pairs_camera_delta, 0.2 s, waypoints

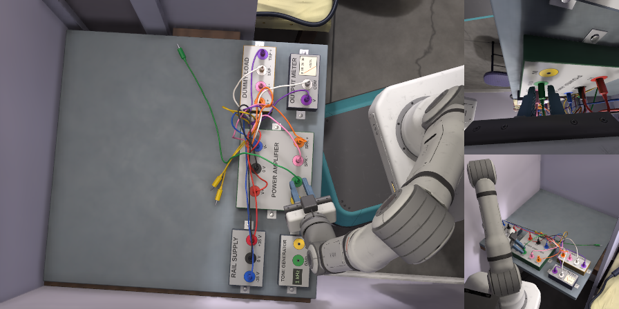R 162 75 1365, -18 -65 74, -97 23 -3, 21. Base. Camera 1427, -1 -10 -100

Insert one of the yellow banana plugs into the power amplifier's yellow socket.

position x=+10 y=+16 z=-32 rotation rx=-0.1 ry=+0.5 rz=-0.1 | base forward=+0 left=+0 turn_left=+0.0
